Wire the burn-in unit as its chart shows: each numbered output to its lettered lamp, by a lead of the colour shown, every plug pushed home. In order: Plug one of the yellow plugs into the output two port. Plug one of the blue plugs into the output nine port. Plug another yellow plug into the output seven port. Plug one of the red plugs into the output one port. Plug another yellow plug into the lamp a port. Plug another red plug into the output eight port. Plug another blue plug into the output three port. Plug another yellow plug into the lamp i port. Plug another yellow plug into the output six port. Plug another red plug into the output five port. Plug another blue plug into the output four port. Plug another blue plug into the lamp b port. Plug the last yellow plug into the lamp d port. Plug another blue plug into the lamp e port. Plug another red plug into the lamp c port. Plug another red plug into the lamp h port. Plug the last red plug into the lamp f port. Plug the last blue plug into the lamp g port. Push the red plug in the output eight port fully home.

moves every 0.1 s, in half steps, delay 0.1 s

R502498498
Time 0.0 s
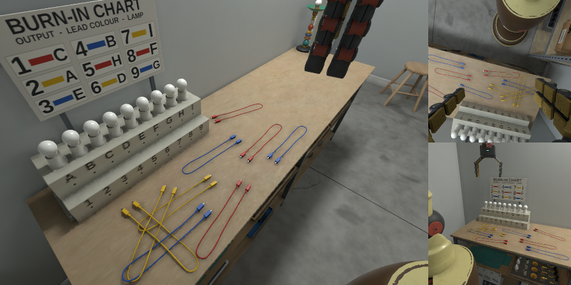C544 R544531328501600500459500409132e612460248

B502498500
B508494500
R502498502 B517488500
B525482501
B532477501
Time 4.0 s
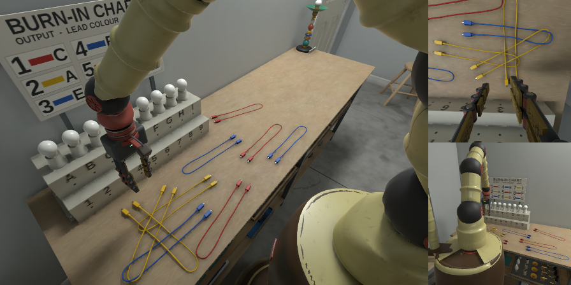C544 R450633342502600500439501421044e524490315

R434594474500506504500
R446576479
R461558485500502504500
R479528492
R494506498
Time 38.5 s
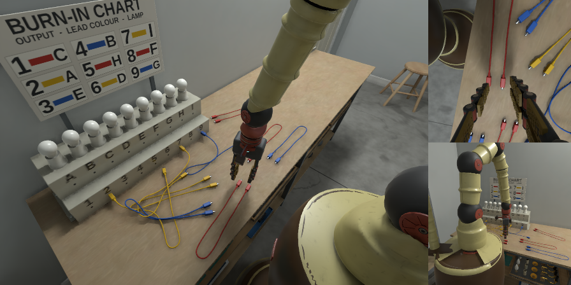C544 R533654363499600501410499543044e556487333

R517498487498508498500
hold
hold
hold
hold
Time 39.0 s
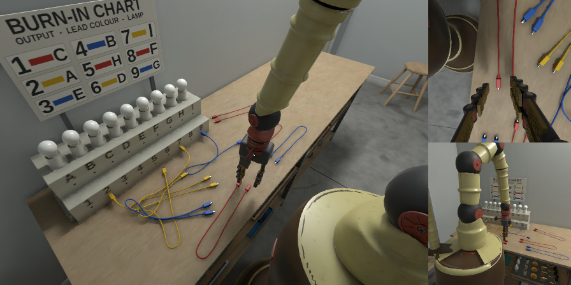C544 R537654361500600500412500548044e559486332

R504498500
hold
hold
hold
R502514496500502500479
R502534496502504500500
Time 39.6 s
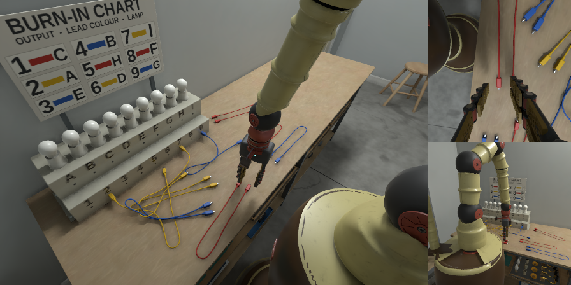C544 R537655361500600500412500548044e559486332

R502550496502506500500
R500552498500506500500
R502544498500504500500
R502532498
R502514498
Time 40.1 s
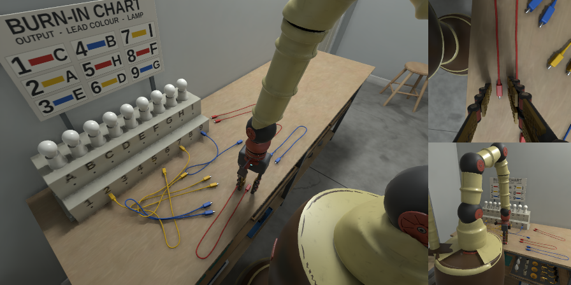C544 R537667361501600500415501552029e553495340

hold
R502506498500500500490
R502506498500500500490
R502506498502500500490
hold
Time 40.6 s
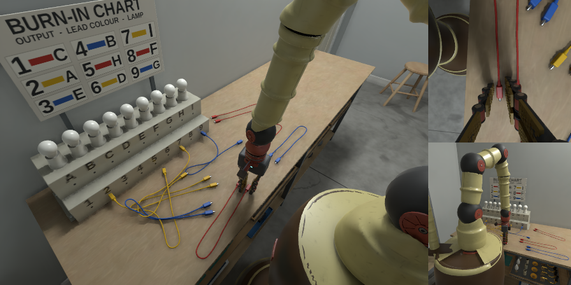C544 R537668361500600500415500552023e552497341

hold
hold
R500504500500500500485
hold
hold
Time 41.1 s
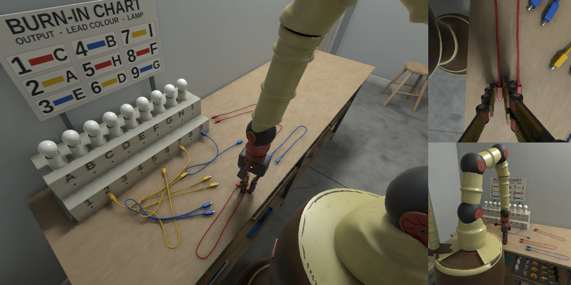C544 R538668361501600500415501552013e552497341

hold
hold
hold
hold
hold
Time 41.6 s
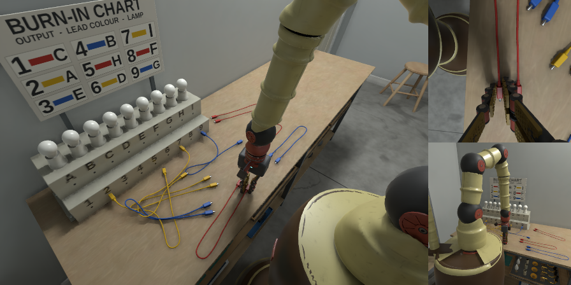C544 R537668361501600500415501552012e552497341

R502478498
R500448498502498500500
R492414495500490500500
R481396488500482500500
R449402482498476500500
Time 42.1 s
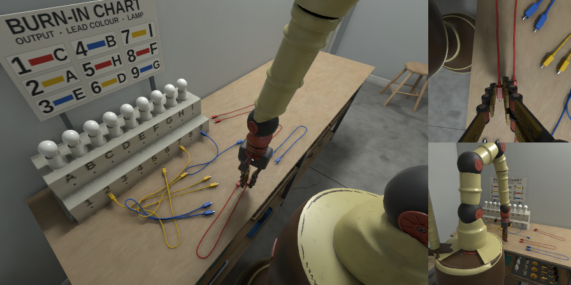C544 R536656360500600501412500548012e556489334

R416424473498470500500
R388458467498466500500
R377482464498462500500
R375494463496460502500
R375496463496458502500
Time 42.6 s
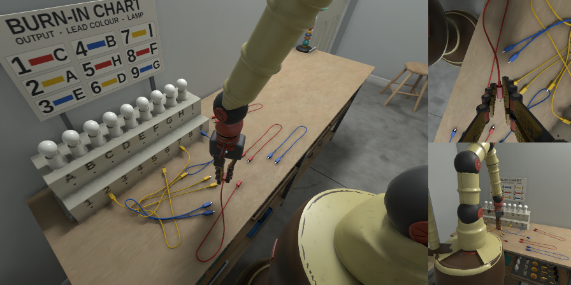C544 R511643353501600501402501521012e552481321

R377496462498458504500
R377496462498458504500
R377496462498456504500
R375498463498454502500
R375498463498456502500
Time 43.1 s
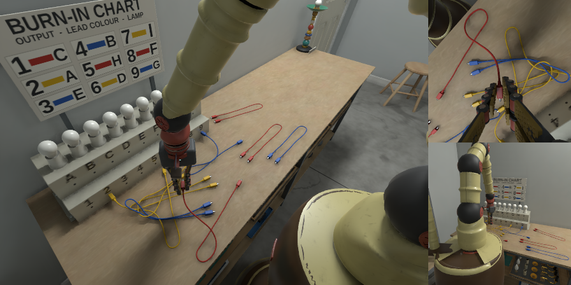C544 R479643344501600500402501482012e536487317

R375496463498456502500
R377496464500458502500
R377496464500460504500
R377496464498460504500
R377500464498462502500
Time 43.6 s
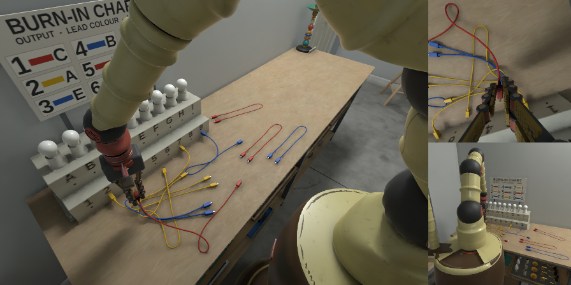C544 R445643335501600500415501447012e518497313

R380514468500466502500
R388534475500470502500
R413560487500478504500
R442576497498486504500
R472570504500492504500
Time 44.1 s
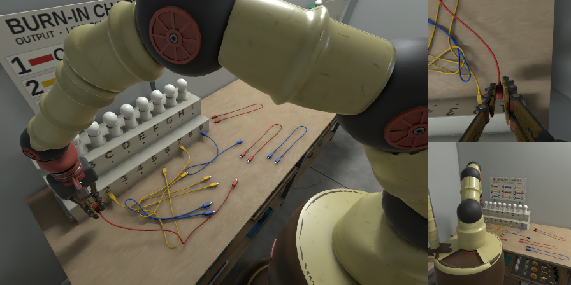C544 R417653329502600500432501427012e500515310

R489550507
R500524504
hold
hold
hold
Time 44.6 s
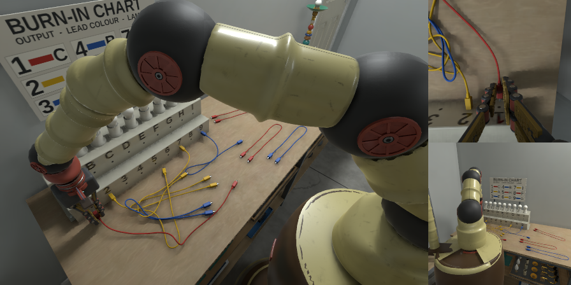C544 R415662330500600500434500425012e495525311

hold
R502498502
R502498504
hold
hold
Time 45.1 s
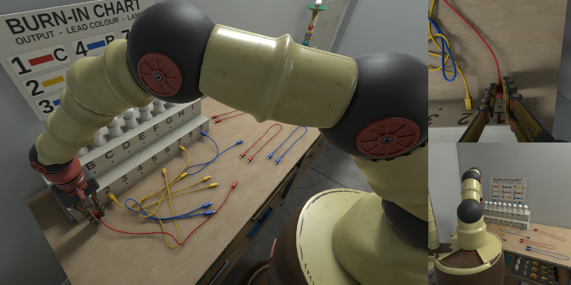C544 R414663330501600500434500425012e494525311

hold
R502496502
R500494506
R497494510498498500500
R495494510
R495496508
R496496506
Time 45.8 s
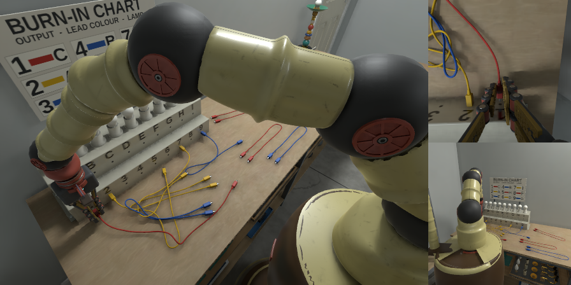C544 R414662331501600499434500425012e494526313

R496496506
R495494508
R495494508502500502500
R491492509
R489492511
